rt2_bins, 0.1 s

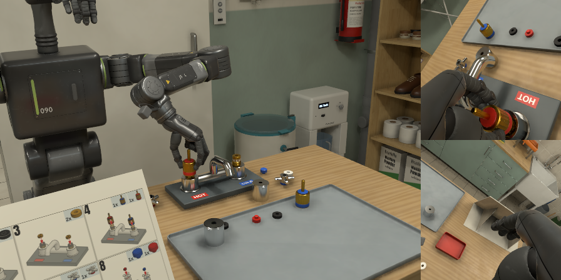R 436 38 1340, 0 0 -100, 100 0 0, 96, tips 15 -12 123, 21 106 124, 4 106 125, -13 107 122, -28 104 102. L 467 257 943, 1 -1 -100, -58 -82 1, 26, tips 14 -27 124, 23 -67 125, 5 -68 125, -10 -43 56, -22 -42 51. Camera 1453 -177 1402, -84 43 -34, 46 88 -4

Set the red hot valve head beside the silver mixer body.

0 128 128 128 128 128 128 0 128 128 128 128 128 128 128 128 128 128 128 128 128 128 128 128 128 129 129 128 154 226 128 128 128 128 128 128 128 128 128 128 128 128 128 128 128
